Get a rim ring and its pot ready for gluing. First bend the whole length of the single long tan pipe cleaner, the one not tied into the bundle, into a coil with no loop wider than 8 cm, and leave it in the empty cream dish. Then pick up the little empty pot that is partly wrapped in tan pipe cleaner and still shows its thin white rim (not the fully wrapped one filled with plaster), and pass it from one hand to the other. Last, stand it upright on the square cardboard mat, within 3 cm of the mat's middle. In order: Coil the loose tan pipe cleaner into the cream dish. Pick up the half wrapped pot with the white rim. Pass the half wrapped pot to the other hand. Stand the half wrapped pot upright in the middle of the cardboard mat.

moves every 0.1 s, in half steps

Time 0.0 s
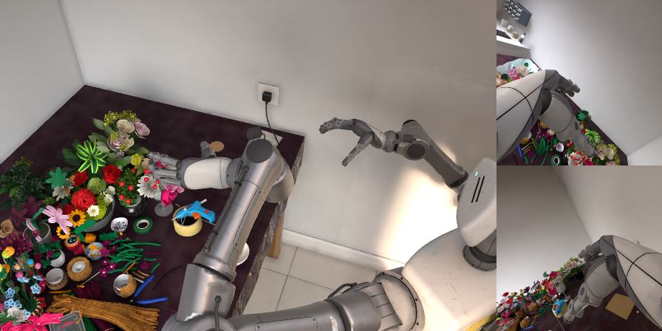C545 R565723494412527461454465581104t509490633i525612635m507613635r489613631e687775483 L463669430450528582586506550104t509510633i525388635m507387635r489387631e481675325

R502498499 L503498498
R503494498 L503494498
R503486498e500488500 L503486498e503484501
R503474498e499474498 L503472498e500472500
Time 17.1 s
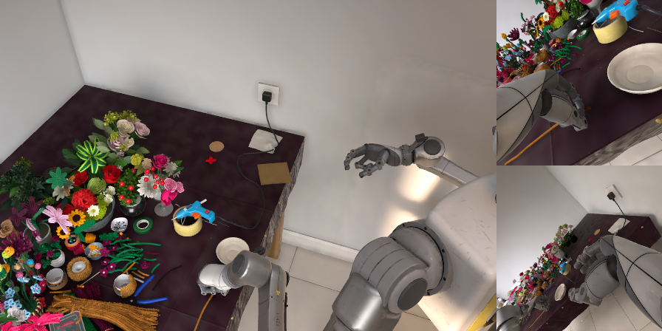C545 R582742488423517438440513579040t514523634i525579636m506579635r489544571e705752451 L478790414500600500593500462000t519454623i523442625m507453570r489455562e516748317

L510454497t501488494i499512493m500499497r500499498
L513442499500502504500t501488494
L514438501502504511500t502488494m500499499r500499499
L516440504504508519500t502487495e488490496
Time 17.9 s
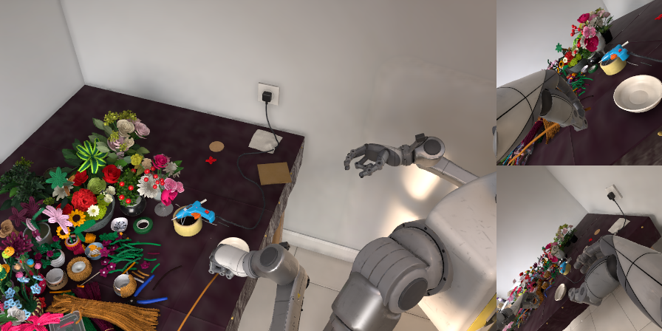C545 R582742488423517438440513579040t514523634i525579636m506579635r489544571e705752451 L483769418466594509580534451000t519454623i519442625m507452568r489454560e514746314

L523474519515526545500t501487494e509488469
L533472515520530533500t501487494
L543466514521534520500t501487494
L556458511526540505500t501487494
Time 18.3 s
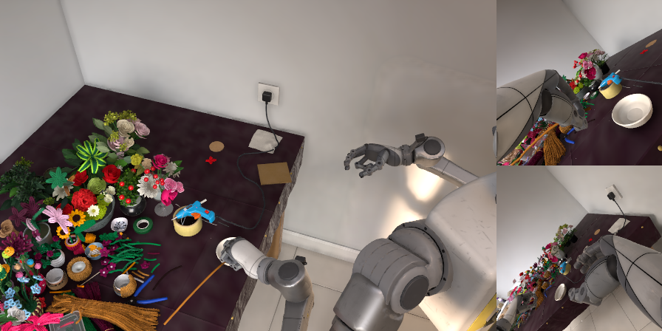C545 R582742488423517438440513579040t514523634i525579636m506579635r489544571e705752451 L489761422452582531559556442000t519454623i519442625m507452568r489454560e516742306

L564452510531544493500t501487494e494444439
L571448509530546484500t501487494e492440440
L575448509531548482500t501487494e500446446
L576448510532550479500t501487494
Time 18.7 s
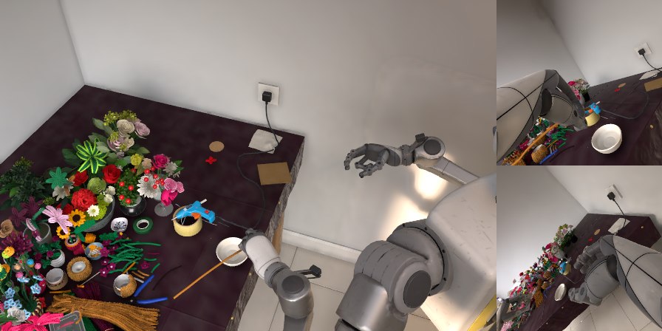C545 R582742488423517438440513579040t514523634i525579636m506579635r489544571e705752451 L505750426475576560545564438000t519454623i519442625m507452568r489454560e515731294

L575448513533550478500t501488494
L575448513532550476500t501488494
L574450511531550477500t501488494
L574450511532550479500t501487494
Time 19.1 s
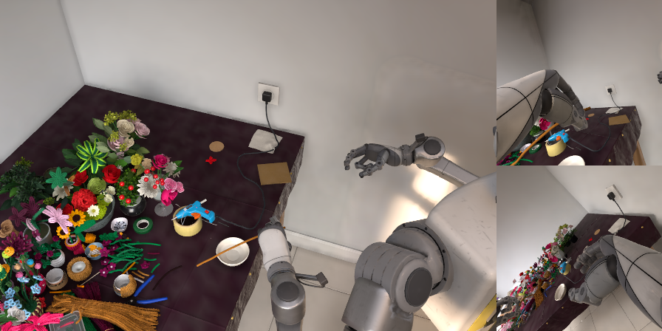C545 R582742488423517438440513579040t514523634i525579636m506579635r489544571e705752451 L522739429512561578534572439000t519454623i519442625m507452568r489454560e524732289

L575450513532550479500t501487494
L575450516532550479500t501488494
L573450517531550477500t501488494
L573450517532550476500t501488494
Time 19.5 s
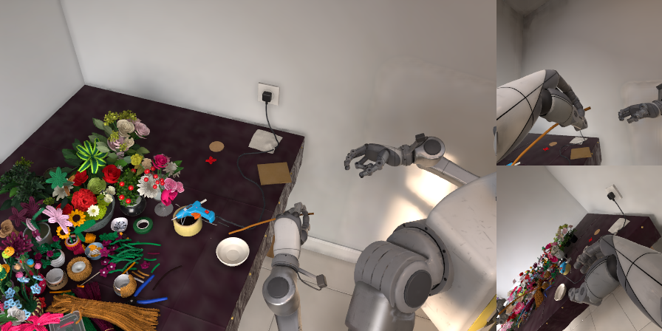C545 R582742488423517438440513579040t514523634i525579636m506579635r489544571e705752451 L540727433548539579525580446000t519454623i519442625m507452568r489454560e535745297

L572450520531550477500t501488494
L567448523523550477500t501488494e474542581
L560448527516548476500t501488494e451530585
L549446531504546476500t501488495e425514589
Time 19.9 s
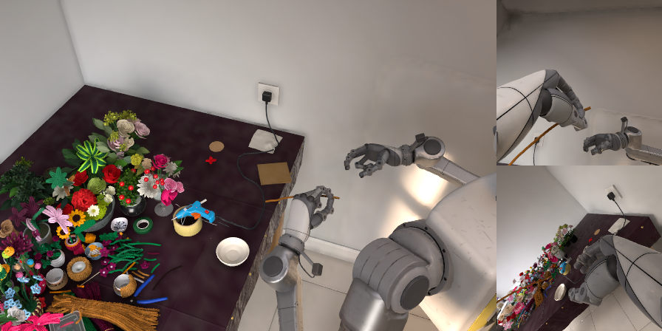C545 R582742488423517438440513579040t514523634i525579636m506579635r489544571e705752451 L555716438577517561521584450000t519454623i519442625m507452568r489454560e530754313

L539442537493546476500t501488495
L527440542481546476500t501488494
L519440544475546478500t501488494
L515442545471544478500t501488494
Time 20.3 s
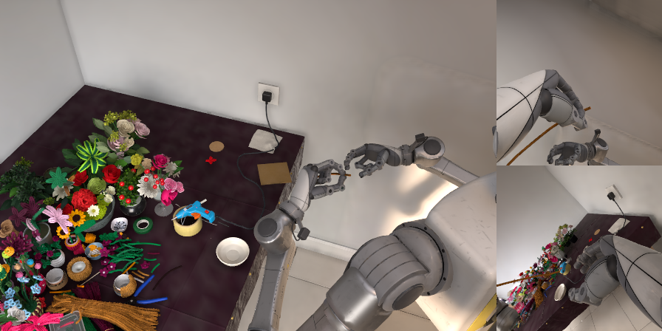C545 R582742488423517438440513579040t514523634i525579636m506579635r489544571e705752451 L561703446595508529514573433000t519454623i519442625m507452568r489454560e507750334

L514446543470540481500t501488494
L514454536475532485500t501488494
L511464526481524488500t501487494
L508474516488516491500t501487494
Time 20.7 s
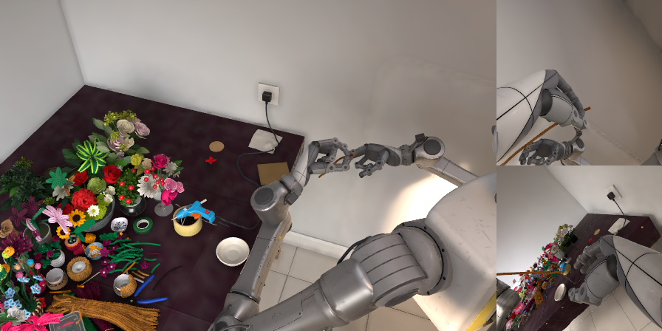C545 R582742488423517438440513579040t514523634i525579636m506579635r489544571e705752451 L563694452600500505504559419000t519454623i519442625m507452568r489454560e493741352

L503486510492510495500t501488494
L502494503t501488494
L502496499t501488494
Lt501487494
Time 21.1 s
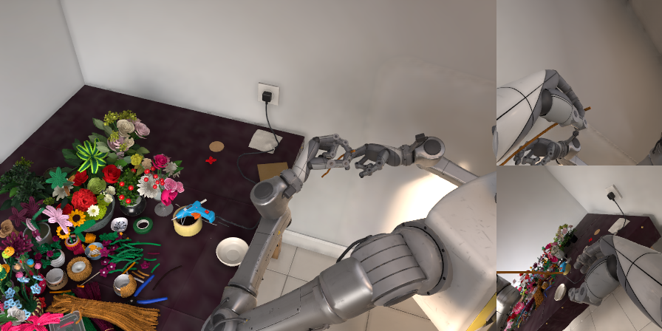C545 R582742488423517438440513579040t514523634i525579636m506579635r489544571e705752451 L564693453600499502503557418000t519454623i519442625m507452568r489454560e491739355

Lt501487494
Lt501488494
Lt501488494
Lt501488494
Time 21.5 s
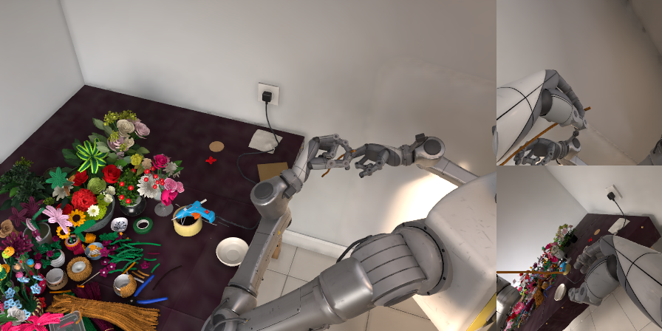C545 R582742488423517438440513579040t514523634i525579636m506579635r489544571e705752451 L564693453600499503503557418000t519454623i519442625m507452568r489454560e491739355

Lt501487494
Lt501487494
Lt501488494
Lt501488494
Rt500501500i500498500m500499500 Lt501488494
R491498496503500501500 Lt501487494
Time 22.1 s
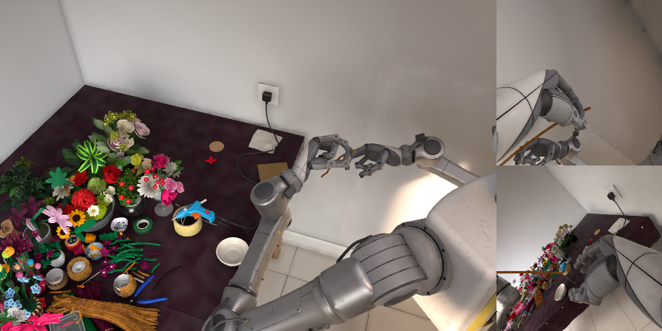C545 R582742488423517438440513579040t514523634i525579636m506578635r489544571e705752451 L564693453600499503503557418000t519454623i519442625m507452568r489454560e491739355

R475496494505498501500 Lt501487494
R453492488509498504500t500501500i500499500 Lt501488494
R435490485512498504500t501510499i500495499m500495499r500500498 Lt501488494
R431490486512498504500t500502500i500497500m500498500r501500500 Lt501488494
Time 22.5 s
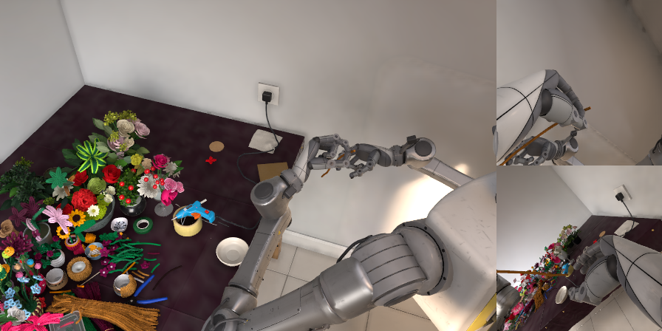C545 R573741486424519438438507578034t515526634i525576635m506576635r489544571e698754454 L564693453600499503503557418000t519454623i519442625m507452568r489454560e491739355

R438490486511498503500t500503500i500498500m500498500r500500501 Lt501487494
R454494490t501511497i499493498m500494498r500500498 Lt501487494
R472494491504500502500t500499500i501500500m500499500r499500500 Lt501488494
R488496496i501502501r500500501 Lt501488494
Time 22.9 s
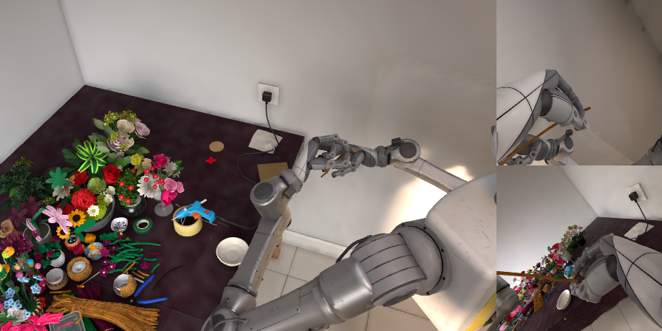C545 R562740484424521438437502578021t516534632i525570634m506571634r489544570e690755457 L564693453600499503503557418000t519454623i519442625m507452568r489454560e491739355

Lt501488494
Lt501487494
R502498499 Lt501487494
Lt501488494
R496498493502500499500 Lt501488494
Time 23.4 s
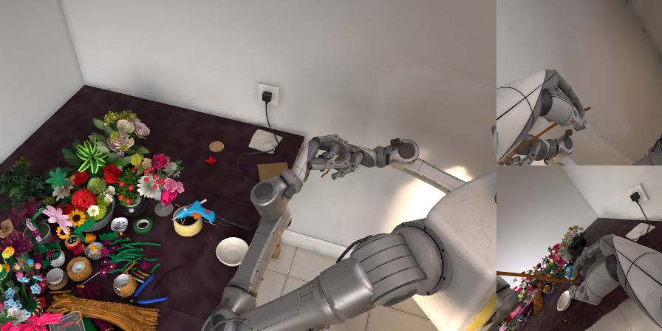C545 R562740484424521439438502578031t515527634i526574636m506574635r489544572e689755457 L564693453600499503503557418000t519454623i519442625m507452568r489454560e491739355

R488500488i500497499m500499500 Lt501488494
R485502486t501504500i500496499m500497500 Lt501487494
R484502484t500503500m500499500r500500499 Lt501487494
R489500490t500499500i500501500 Lt501488494
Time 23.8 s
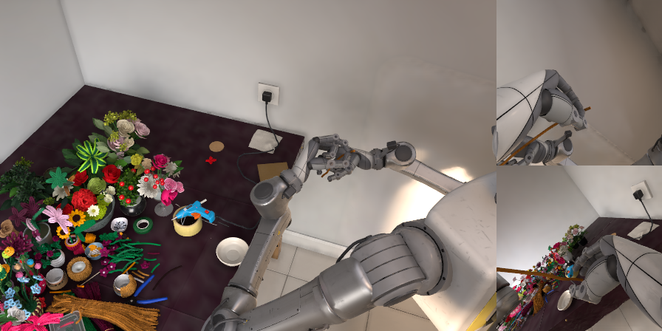C545 R558741481424522439437501578025t515530634i526571635m506572635r489544571e687755457 L564693453600499503503557418000t519454623i519442625m507452568r489454560e491739355

R497498495t500501500i500500501m500499500 Lt501488494
Rt500503499i499499500 Lt501488494
Rt500499500i499500500m501500500r500500501 Lt501487494
Rt500501501i500497500m500497500 Lt501487494
R501500497t500502501i500496500m500496500 Lt501488494
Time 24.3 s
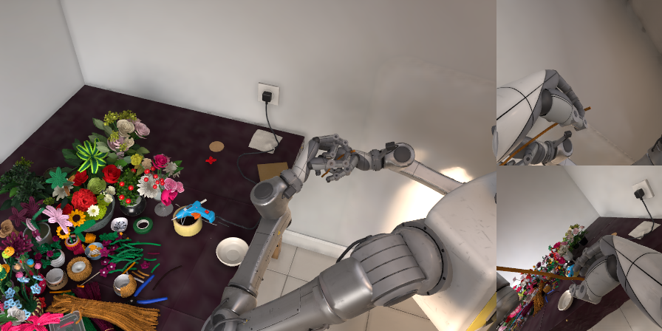C545 R558741481424521439438501578025t515529634i525570635m507571635r489544572e687755457 L564693453600499503503557418000t519454623i519442625m507452568r489454560e491739355

Rt501504500 Lt501488494
Rm500499500 Lt501488494
Rt501508498i500497499m500497499r500500498 Lt501487494
Rt500501500i500499500m500498500r500500499 Lt501487494
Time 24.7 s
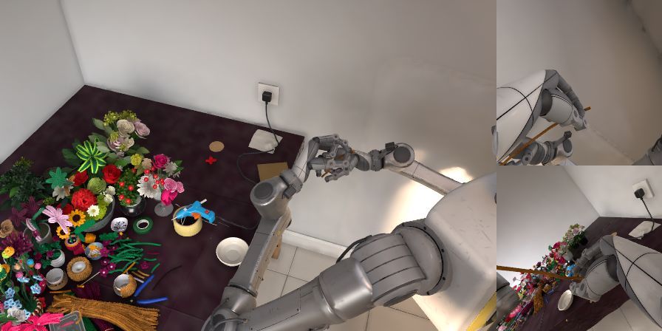C545 R558741481424522439438501578015t516535634i525566635m507567635r489544571e687755457 L564693453600499503503557418000t519454623i519442625m507452568r489454560e491739355

Rt500502501i500498501m500497501 Lt501488494
Rt499497501i500502501m500501501r500500501 Lt501488494
Rt500504499i500498499m500498499r500500499 Lt501488494
Rt500502500i500497500m500498500r500500501 Lt501487494
Rt501504500i500495500m500495500 Lt501487494
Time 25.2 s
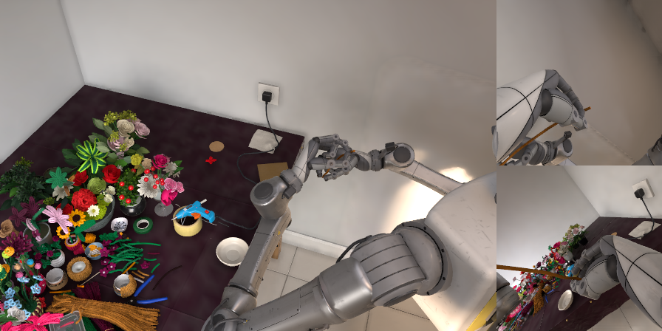C545 R558741481424522439437501578010t516537634i525563636m507563635r489543571e687755457 L564693453600499503503557418000t519454623i519442625m507452568r489454560e491739355

Rr500500501 Lt501488494
Rm500499499 Lt501488494
Rt501508498i499496499m500496498r500500498 Lt501488494
Rt501514495i499493497m500494497r500500497 Lt501487494
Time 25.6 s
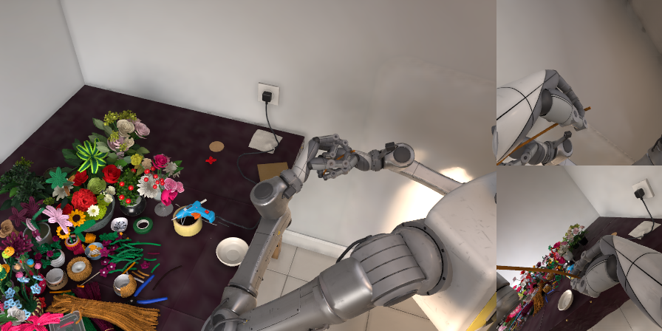C545 R558741481424521439437501578001t517542633i525559635m507560634r489544570e687755457 L564693453600499503503557418000t519454623i519442625m507452568r489454560e491739355

Rt501514495m500493497r500500497 Lt501487494
Rt501512496i499494498r500500497 Lt501488494
Rt501511496r500500497 Lt501488494
Rt501511496r500500497 Lt501488494
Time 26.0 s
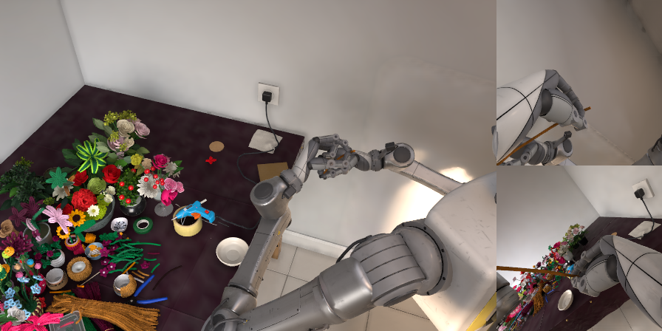C545 R558741481424522439437501578000t518544633i525558635m507558634r489544566e687755457 L564693453600499503503557418000t519454623i519442625m507452568r489454560e491739355

Rt501511496r500500497 Lt501487494
Rt501511496r500501497 Lt501487494
Rt501511496r500501497 Lt501488494
Rt501511496r500501497 Lt501488494
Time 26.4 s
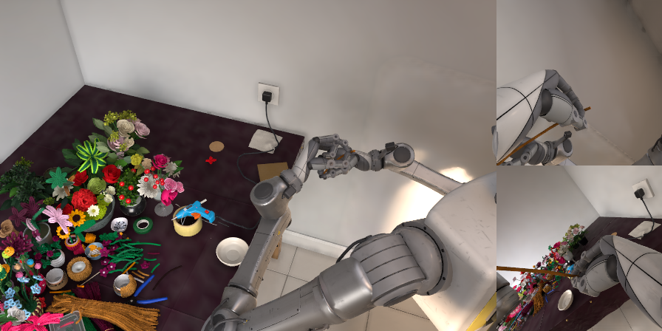C545 R558741481424522439437501578000t518544633i525558635m507558634r489545562e687755457 L564693453600499503503557418000t519454623i519442625m507452568r489454560e491739355

Rt501511496r500501498 Lt501490496i502510495m500500502r500500501
Rt501511496 Lt500498498i501504497m500500504r500501506
Rt501511496r500502499 Lt499503499i500499499m500500507r500503508
Rt501511496 Lt499505499i500498499m500501509r500501506
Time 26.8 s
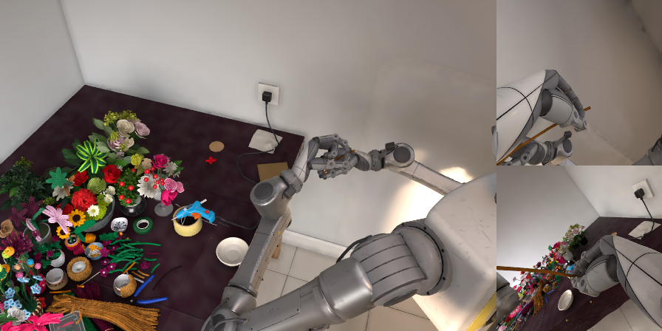C545 R558741481424522439437501578000t518544633i525558635m507558634r489546560e687755457 L564693453600499503503557418000t519456622i519441624m507452574r489456567e491739355

Rt501511496 Lr500501505
Rt501511496 Lt500502500m500501504
Rt501511496 Lt499503500i499497500m500500502
Rt501511496 Lr500500501
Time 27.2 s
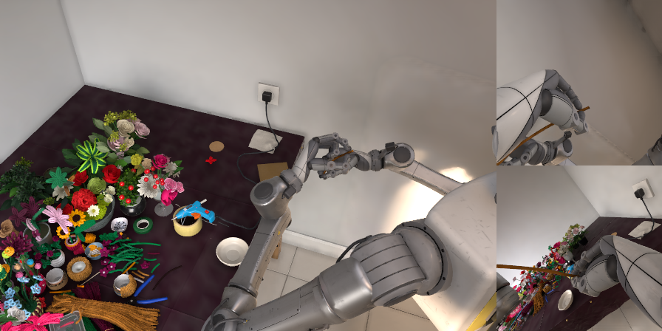C545 R558741481424522439438501578000t518544633i525558635m507558634r489547560e687755457 L564693453600499503503557418000t518460622i519438624m507453579r489456571e491739355

Rt501511496
Rt501511496
Rt501511496 Lt500503500i500497500
Rt501511496
Rt501511496
Rt501511496
Rt501511496 L497498499t499503500i499497500
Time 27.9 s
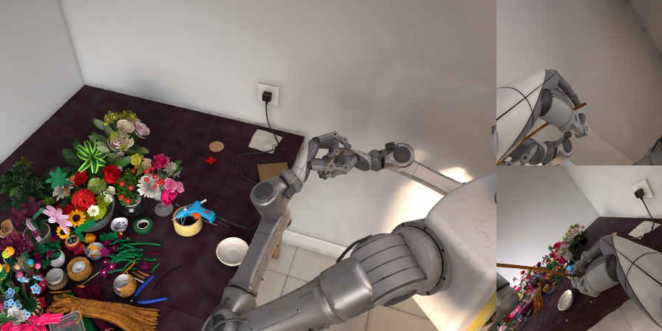C545 R558741481424522439437501578000t518544633i525558635m507558634r489547560e687755457 L564693453600499503503557418004t517464622i519434624m507453580r489456571e491739355

Rt501511496 L488498500t500501500i500499500
Rt501511496 L475496501t499504500i499497500e498498497
Rt501511496 L463496501t500501500i500499500
Rt501511496 L456496501t499504500i499496500
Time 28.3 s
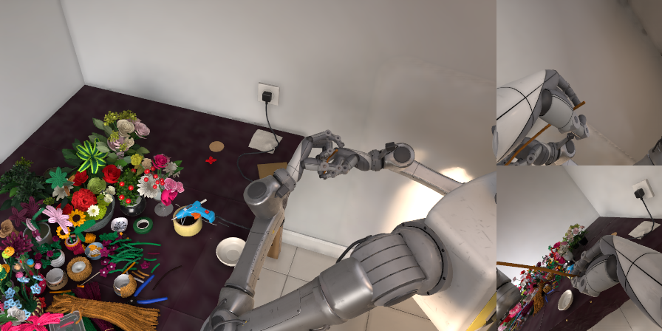C545 R558741481424522439438501578000t518544633i525558635m507558634r489547560e687755457 L558692454600499503503557418009t517467622i518431624m507453580r489456571e490738354

Rt501511496 L454496502t500501500i500499500
Rt501511496 L462496502t499504500i499497500
Rt501511496 L473496502t499505500i499496500
Rt501511496 L488498500
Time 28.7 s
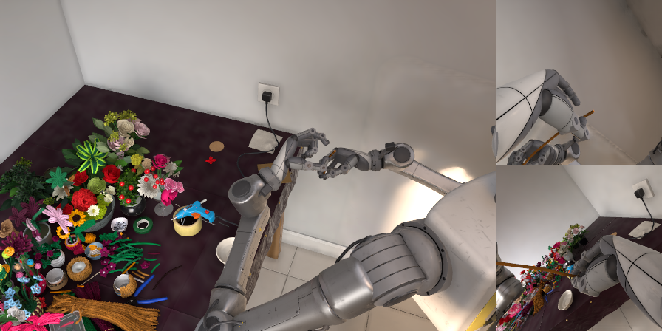C545 R557741481424522439438501578000t518544633i525558635m507558634r489547560e687755457 L550692454600499503503557418015t516471622i517428624m507453580r489456571e488735353

Rt501511496
Rt501511496 Li500499499
Rt501511496
Rt501511496 L502498499
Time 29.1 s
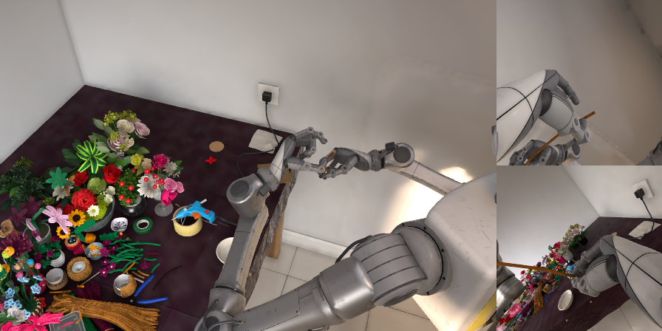C545 R558741481424522439438501578000t518544633i525558635m507558634r489547560e687755457 L549692454600499503503557418018t516474622i517425623m507453580r489456571e488735353

Rt501511496
Rt501511496
Rt501511496 Li500499501
Rt501511496 Lt499504505i500493507m499500509
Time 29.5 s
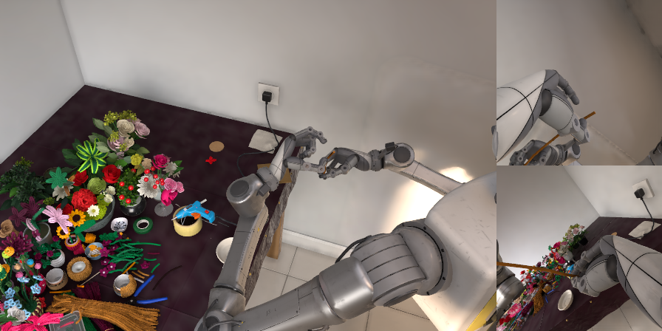C545 R558741481424522439437501578000t518544633i525558635m507558634r489547560e687755457 L549692454600499503503557418018t516474622i517425624m507453580r489456571e487735353

Rt501511496 Lt496516511i502479512m498493529
Rt501511496 Lt494529511i505470510m498465549
Rt501511496 Lt495529505i505476504m500440542
Rt501511496 Li506490500m501451521
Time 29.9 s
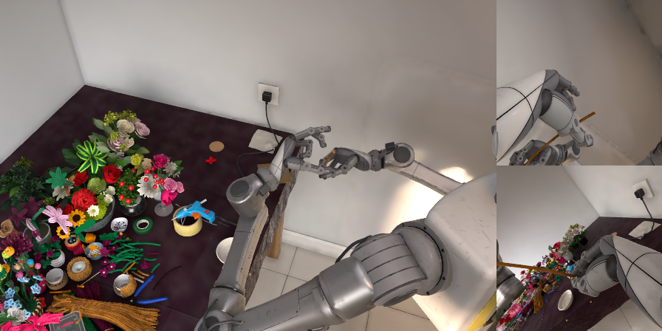C545 R558741481424522439437501578000t518544633i525558635m507558634r489547560e687755457 L549692454600499503503557418079t510501635i521393636m504419631r489456571e487735353

Rt501511496 Lt499509498i504495499m502469504
Rt501511496 Lm501487500
Rt501511496 Li501497499
Rt501511496
